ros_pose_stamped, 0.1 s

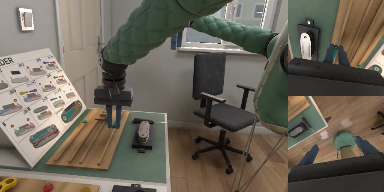R 537 84 1114, 0 0 -100, 0 -100 0, 110. L 644 454 886, 1 0 -100, 96 27 1, 15. Base. Camera 359 993 1190, 31 -89 -32, -94 -34 4
right_pose: {position: {x: 0.5367, y: 0.0839, z: 1.1144}, orientation: {x: 1.000, y: 0.000, z: -0.001, w: 0.001}}
right_gripper: {position: 0.1100}
left_pose: {position: {x: 0.6443, y: 0.4538, z: 0.8855}, orientation: {x: 0.606, y: 0.796, z: 0.002, w: 0.002}}
left_gripper: {position: 0.0147}
base: {forward: 0.0000, left: 0.0000, turn_left: 0.000}

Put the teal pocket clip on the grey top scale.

right_pose: {position: {x: 0.5366, y: 0.0838, z: 1.1144}, orientation: {x: 1.000, y: 0.000, z: -0.001, w: 0.002}}
left_pose: {position: {x: 0.5934, y: 0.4416, z: 0.8818}, orientation: {x: 0.606, y: 0.796, z: 0.000, w: -0.001}}
left_gripper: {position: 0.0000}
